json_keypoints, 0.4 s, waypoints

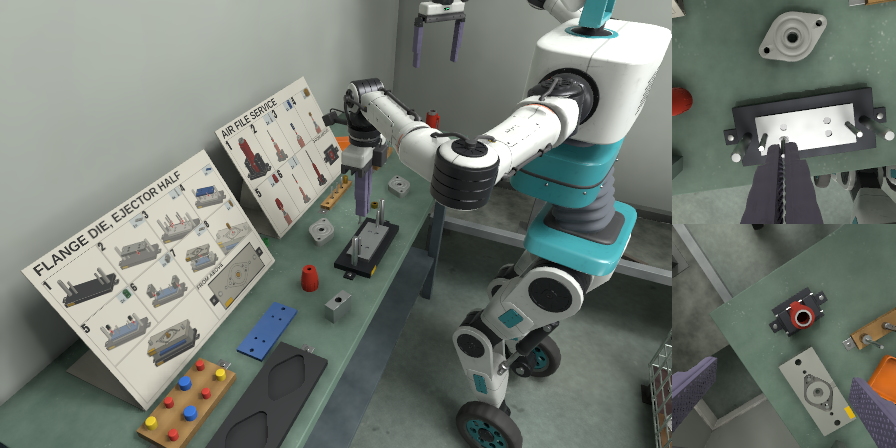R 520 -219 278, 0 0 -100, 47 88 0, 128. L 345 412 134, 0 0 -100, 22 -98 0, 4. Base. Camera -125 1102 706, 50 -63 -59, -79 -62 -1
{"right": {"points": [519.7, -219.4, 398.4, 485.1, -284.8, 278.4, 554.3, -153.9, 278.4]}, "left": {"points": [345.4, 412.0, 253.9, 347.4, 400.7, 133.8, 342.2, 423.8, 133.9]}, "base": [0.0, 0.0, 0.000]}

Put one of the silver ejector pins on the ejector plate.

{"right": {"points": [519.3, -219.1, 398.3, 485.8, -285.1, 278.3, 553.9, -153.7, 278.3]}, "left": {"points": [343.8, 412.4, 197.1, 345.8, 402.7, 77.1, 341.4, 422.6, 77.2]}}
